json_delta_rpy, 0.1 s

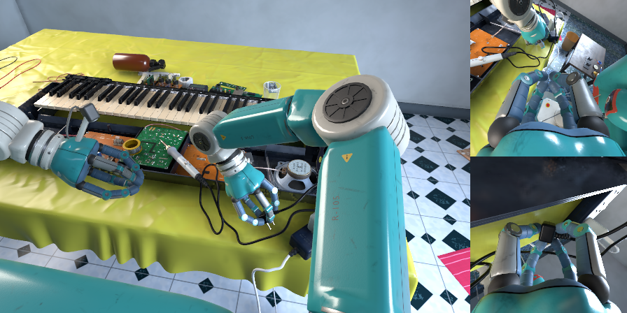R 439 -193 39, -24 -57 -79, -61 -54 58, 24, tips 0 -23 122, 23 0 122, 0 14 122, -13 0 121. L 361 38 178, 15 -85 -50, -34 -52 79, 8, tips 0 11 123, 10 0 123, 0 -10 123, -10 0 123. Camera 36 -194 559, 74 13 -66, 18 -98 2

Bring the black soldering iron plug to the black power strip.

{"right": {"position": {"x": -0.4, "y": 0.2, "z": 4.5}, "rotation": {"roll": 3.0, "pitch": -1.3, "yaw": -0.7}, "grip": 0.06}}
